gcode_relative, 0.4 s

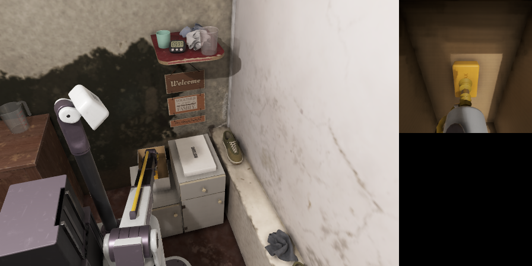R 166 773 28, 0 0 -100, -98 -18 0, 0. Camera 176 -575 1443, 18 76 -63, 97 -25 -2

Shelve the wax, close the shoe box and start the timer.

G91 G1 X-0.1 Y-0.2 Z3.5
